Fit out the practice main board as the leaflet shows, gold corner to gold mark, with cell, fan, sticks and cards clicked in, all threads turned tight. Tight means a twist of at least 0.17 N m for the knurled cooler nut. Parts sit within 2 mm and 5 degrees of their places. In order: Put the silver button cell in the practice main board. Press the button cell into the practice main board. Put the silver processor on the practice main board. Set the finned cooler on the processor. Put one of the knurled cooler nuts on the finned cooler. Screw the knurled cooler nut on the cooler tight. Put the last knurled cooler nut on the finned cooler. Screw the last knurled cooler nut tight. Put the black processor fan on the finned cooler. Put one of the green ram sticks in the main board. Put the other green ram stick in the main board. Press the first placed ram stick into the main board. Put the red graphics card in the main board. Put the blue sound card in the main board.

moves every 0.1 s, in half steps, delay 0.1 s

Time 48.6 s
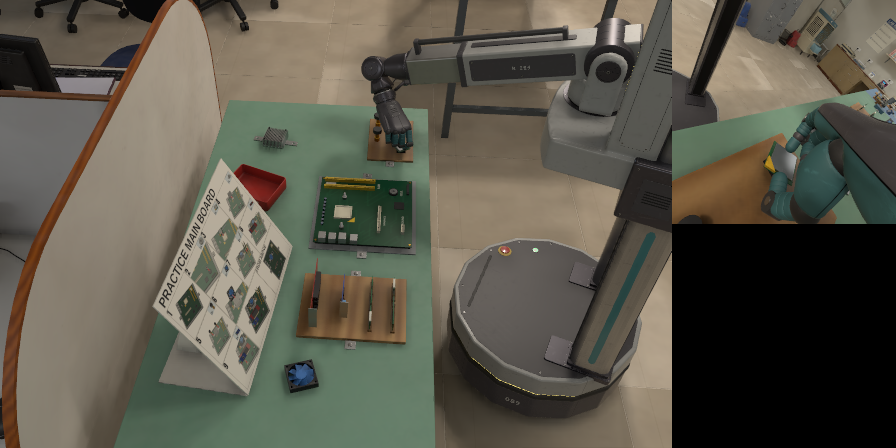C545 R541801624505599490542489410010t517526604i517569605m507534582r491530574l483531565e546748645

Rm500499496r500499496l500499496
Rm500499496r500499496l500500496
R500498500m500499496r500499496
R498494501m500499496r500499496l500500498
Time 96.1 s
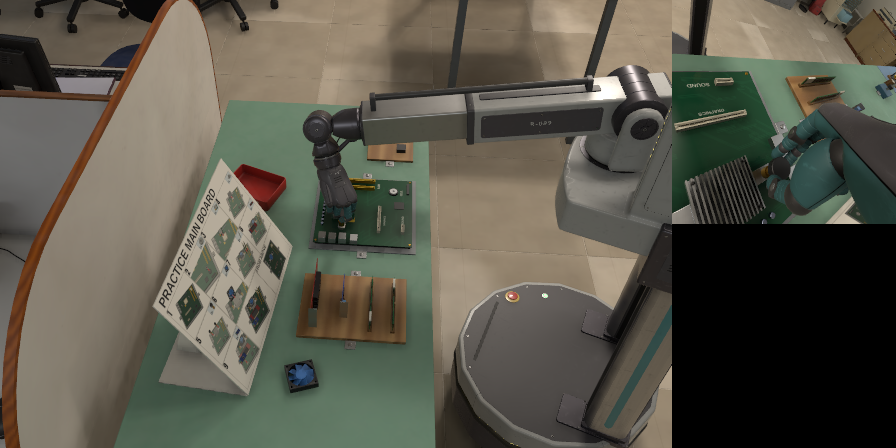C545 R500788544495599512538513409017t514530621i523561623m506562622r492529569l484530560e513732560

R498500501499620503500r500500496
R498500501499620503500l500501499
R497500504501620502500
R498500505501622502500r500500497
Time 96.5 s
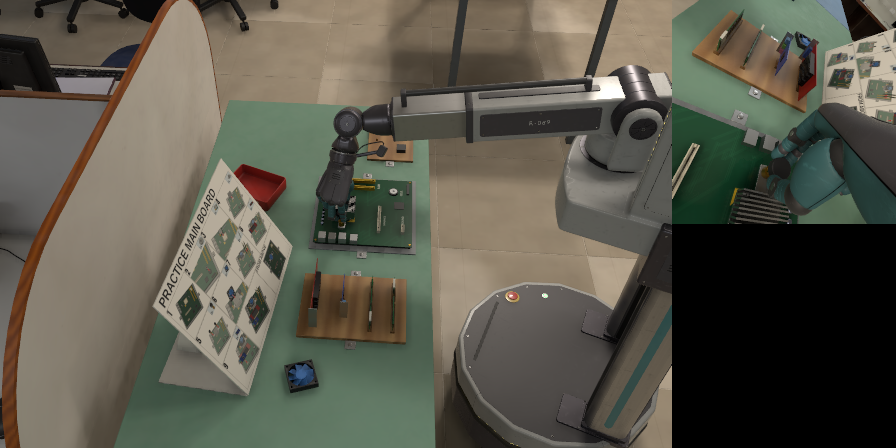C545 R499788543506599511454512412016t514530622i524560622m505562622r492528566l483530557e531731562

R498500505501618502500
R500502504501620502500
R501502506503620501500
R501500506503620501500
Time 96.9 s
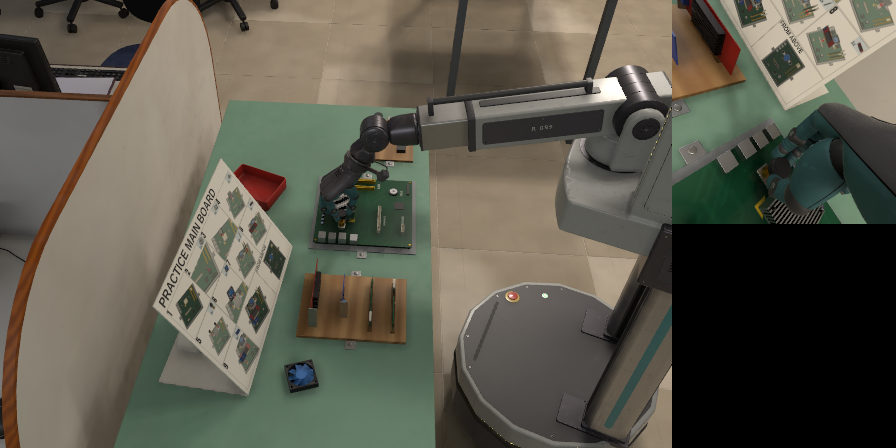C545 R499788544512599502403512481016t514530621i524561623m505562622r492528564l483531557e544731552

R503500505503620501500i498487496l501500500
R503500505503620501500
R503500505504620500500
R503500505504620498500
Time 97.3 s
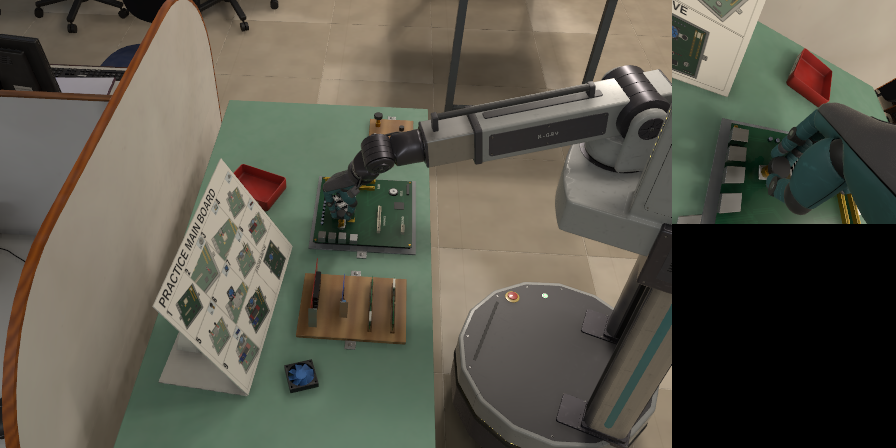C545 R499788544509599491423512563016t515531621i524561623m505563622r492528564l483531556e543731537

R503500505502620499500
R502500504502620499500
R504500503501618497500
R504500503499620498500
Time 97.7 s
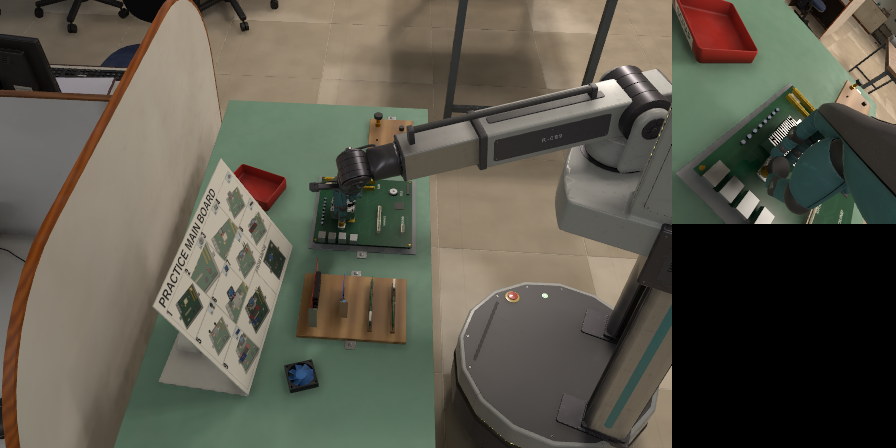C545 R499788544500599488490512599016t516530621i525561623m506562622r492528564l483531556e528732528

R503500501499620498500
R503500501499616498500
R503500501499598498500
R503500501500572500500
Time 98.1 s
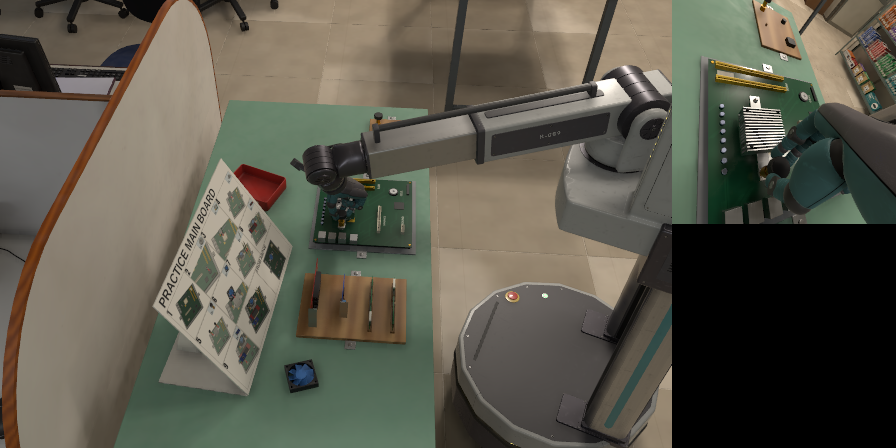C545 R499788544489599493577513563016t516530622i525561623m506562622r492528564l483531556e511732532

R501500502500538500500
R501500502499512498500
hold
Rt501525490i497487496m500489496
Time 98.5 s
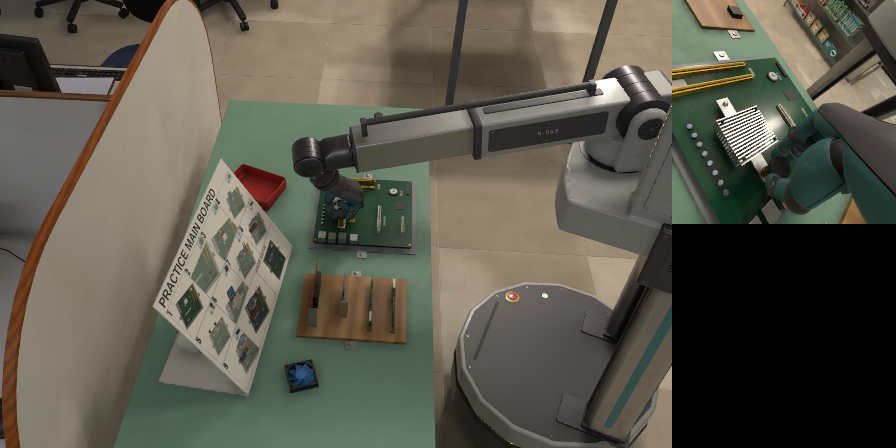C545 R500788544488599497593512533016t516530622i525561623m506562622r492528564l483531556e506732536

Rt501519493i497490497m500491497
Rt500507498i499497499m500497499r500500499
Rt501500500i501500500m500500499r500500499
Rt500499500i501500500m500501500r499500500
R499500503500494500500i500501500r499500500
R499500503500474500500t500500499m500501500r499500500
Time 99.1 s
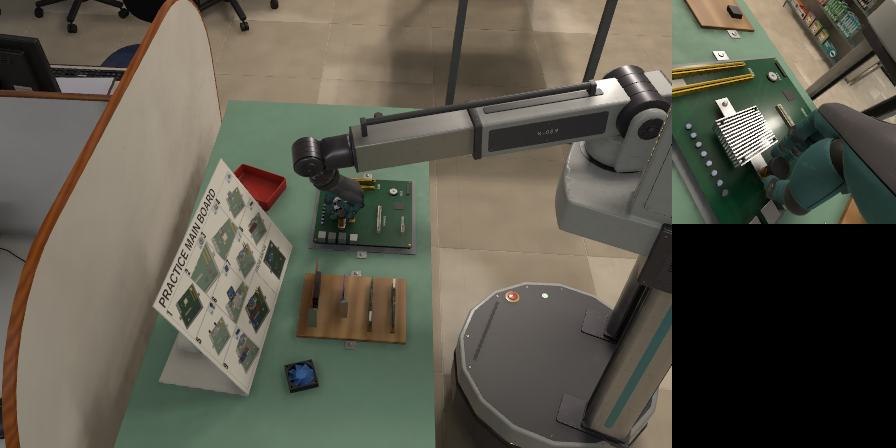C545 R500788544488599496593512534020t516528622i525562623m506563622r493528564l483531556e506732536

R499500503498450501500t500498500i500503500m500503500r500500499
R499500503498422501500t500497500i500503500m500504500
R497500504501402502500t500497500
R497500504501390502500t500499500i500502500r500500503l500499504
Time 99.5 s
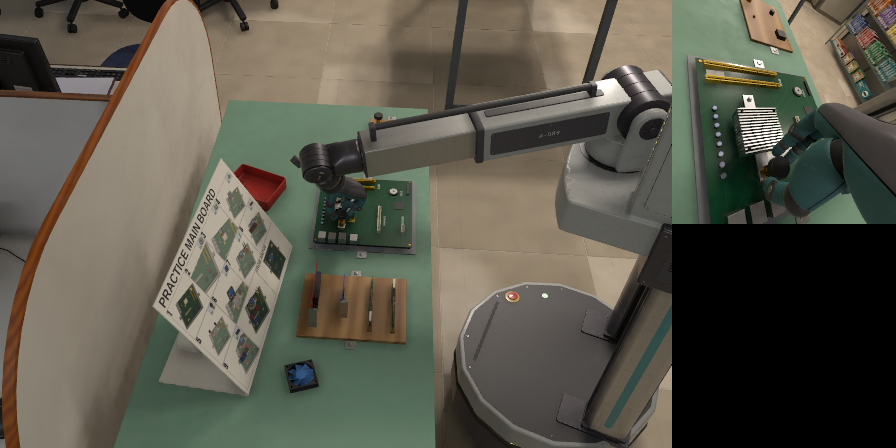C545 R499788544491599491570513571025t516526622i525565623m506567623r492528564l483531556e510732532

R496498502502388499500t499500500i500503500m500501500r500499505l500500509
R496498502503388501500t499501500i499503500m500501500r499502509l500500506
R498500501501388502500t499501500r499501506l500502509
R498500501498388501500r499501504
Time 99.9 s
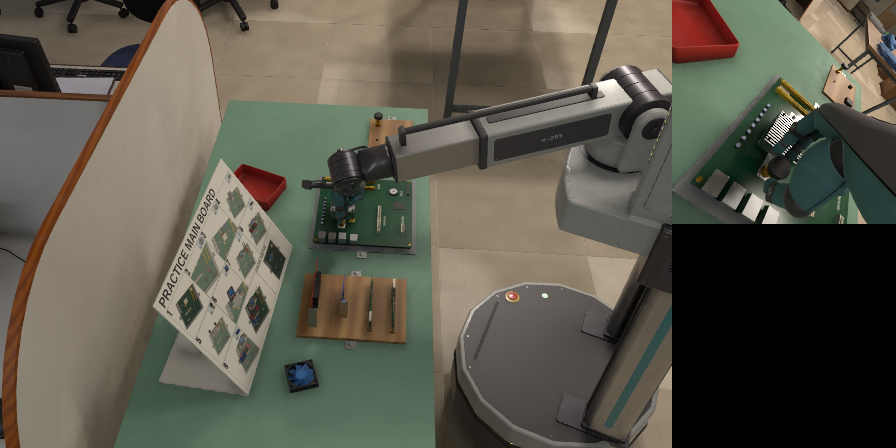C545 R499788544500599488496512599028t515525622i524568623m506568623r492529571l483530563e526732527

R498498501498388501500r500501503l500501505
R497498499499388503500r500501503l500500504
R497498499499390503500r500501502l500501502
R500500500499390503500r500501502l500501502
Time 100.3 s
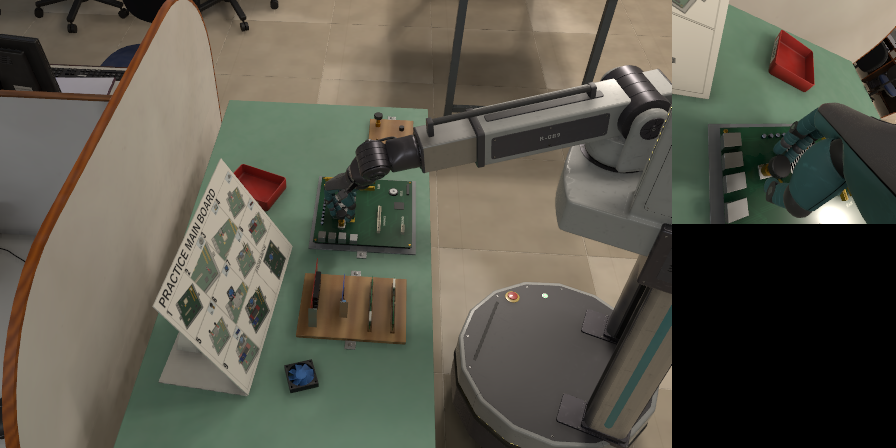C545 R499788544510599493424512564028t515526622i524569623m506568623r492530577l482531569e541731535

R500500500498390501500m501501500l500501502
R500498500498388501500
R498498501498388501500
R500498500498390501500
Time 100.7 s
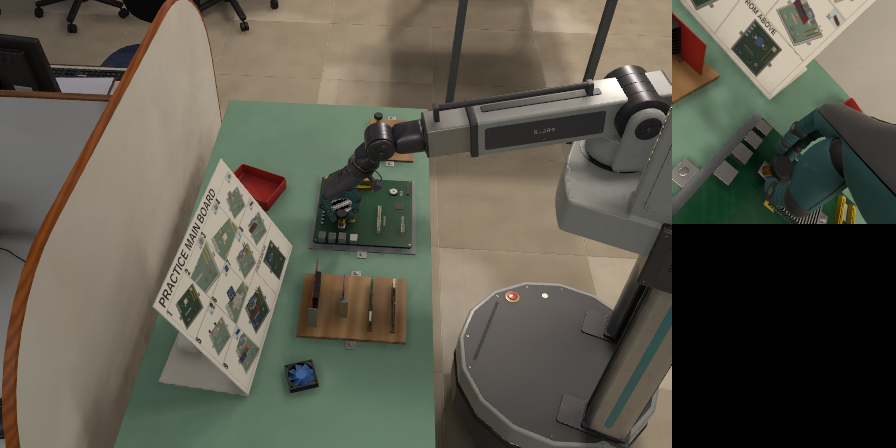C545 R500788543512599503401513489028t515526622i524569623m507569623r492531578l482532570e546731548

R500498500496388500500
R501498502496388500500
R499500503497388499500
R501500502499390498500
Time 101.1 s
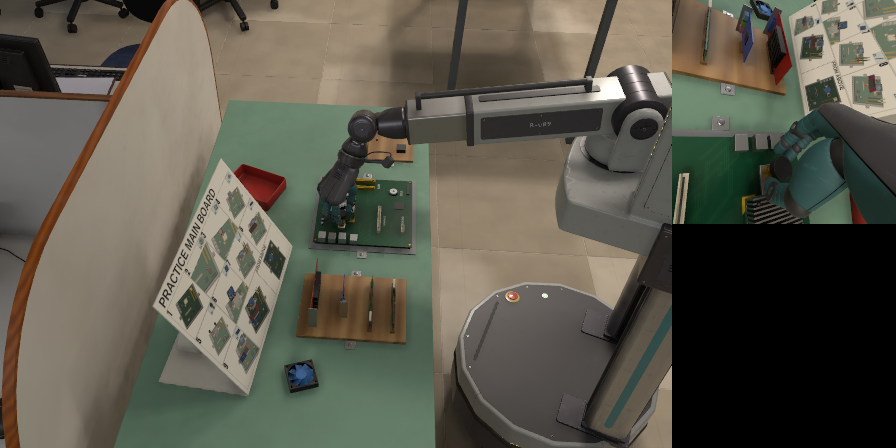C545 R500788544506599511440513421028t515526622i524569623m507569623r492531578l482532570e537731560

R502498504498388496500
R502496504496388497500
R500498504498388496500
R500498504499390498500
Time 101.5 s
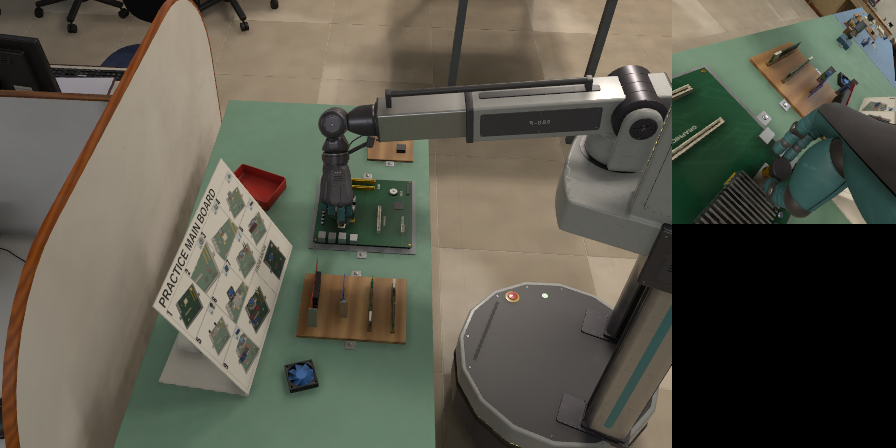C545 R500788544496599513518513403028t515526622i524569623m507569623r492531578l482532570e520732563

R500498504499388498500
R500498504501388497500
R500498504501392497500
R500498504501410497500
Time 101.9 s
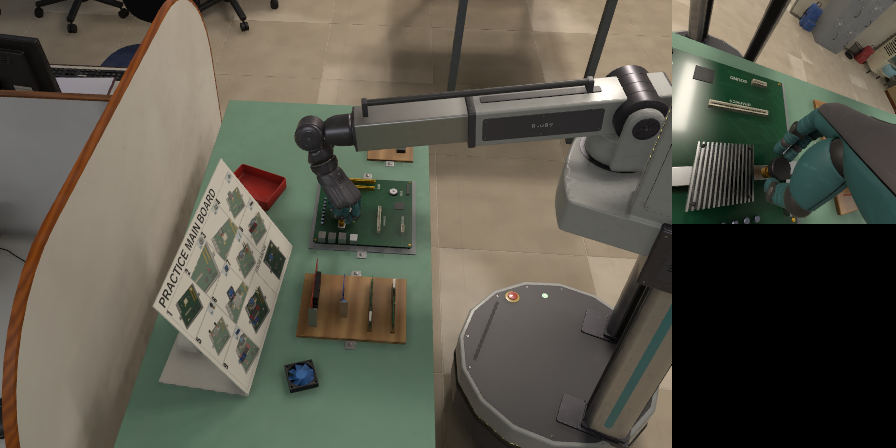C545 R500788544488599507584514447028t515526622i524569623m507569623r492531578l482532570e507732554

R500498504501432497500
R499500503502462499500
R499500503502488499500
hold
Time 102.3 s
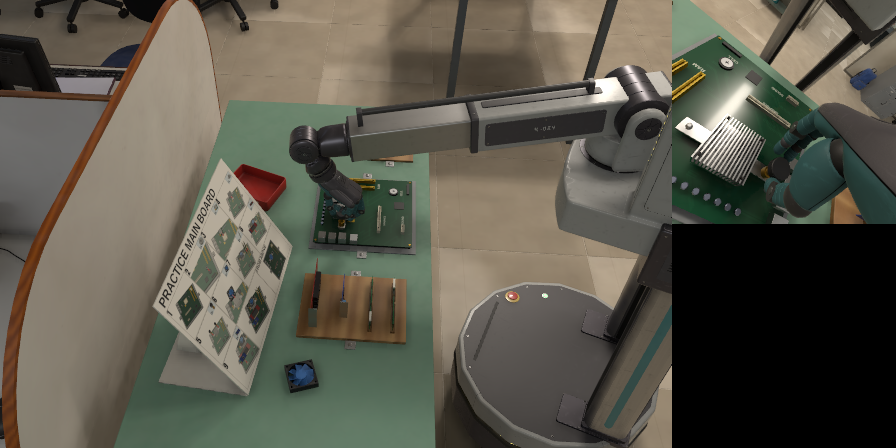C545 R500788544487599502598513485028t515526622i524569623m507569623r492531578l482532570e504732545

hold
Rt500503500i500499500m500497500
Rt500505500i500497500m500495500
hold
Rt500499500i500497500m500495500
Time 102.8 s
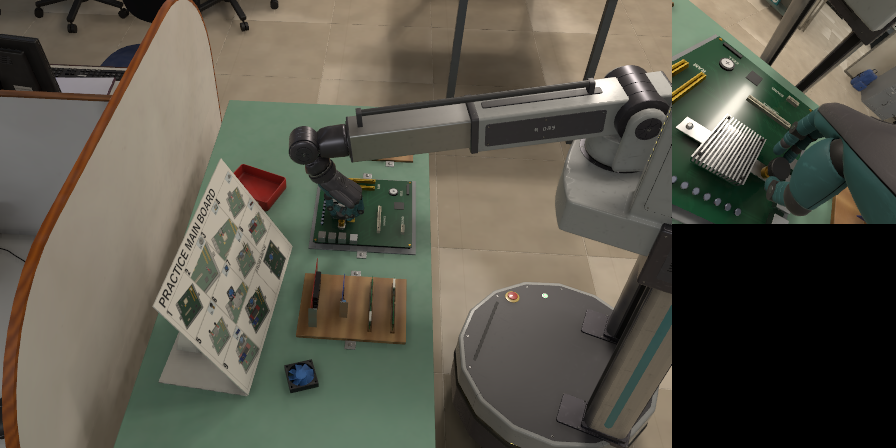C545 R500788544487599502598513486024t515527622i524567623m507566623r492531578l482532570e503732545

Rt500499500i500497500m500495500
Ri500497500m500498500
Ri500497500m499501500
Ri500497500
Ri500497500
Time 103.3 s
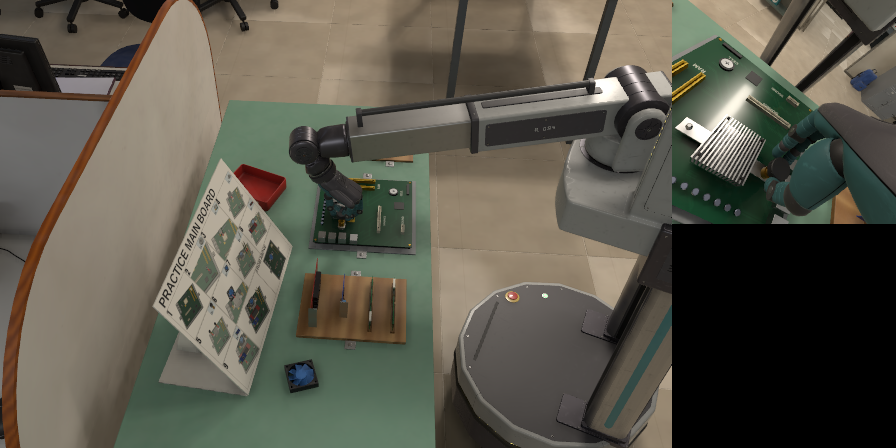C545 R500788544487599502598513486022t515526622i524563623m507564623r492531578l482532570e503732545

Ri500496500
Rt500506499i500499500m500497499r500500499
Rt501513496i499496499m500493498r500499496l501500497
Rt501514496i499495499l502499496
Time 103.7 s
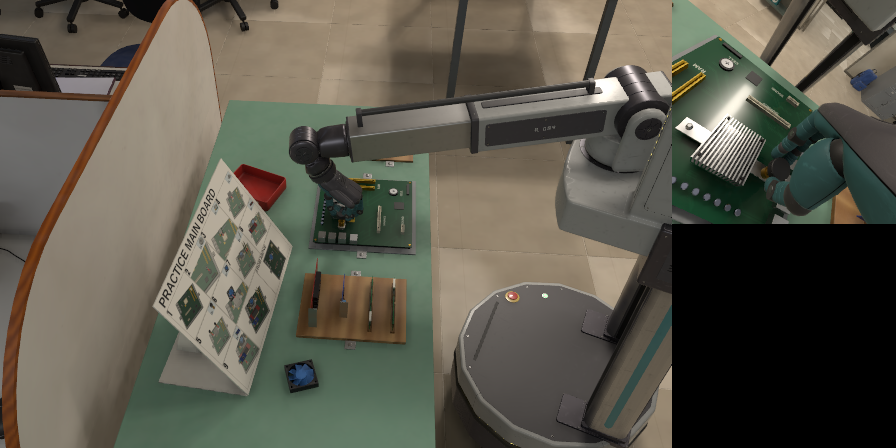C545 R500788544487599502598513486020t515527622i524562623m506564623r492531578l482532570e503732545

Rt501514496i499494499m500494498r500499496
R500498500500514500500t502516495i499492498m500493497r500499496l502499496
R500498500500540500500t502518493i498491497m500491496r500499496l501499496
R500500500498570501500r500499496l501499496
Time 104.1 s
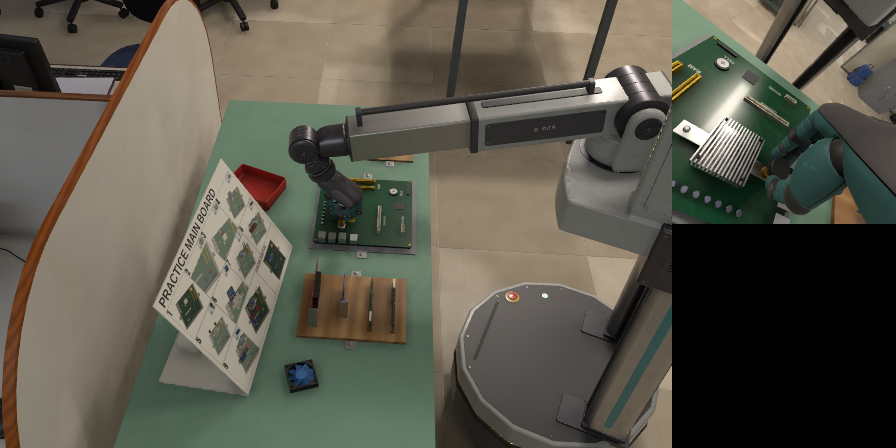C545 R500788544488599504597513478018t515529622i524561623m506563623r492530574l483531565e503732545

R500500500498598501500t502520493i498490497m499490496r500499496l501499496
R500498500498614501500t502521493i499489497m499489496r500499496l501500497
R498498501498618501500t502523492i498488497m499488496r500499496l500500497
R497500499501620502500t503526490i498486496m500487494r500499496
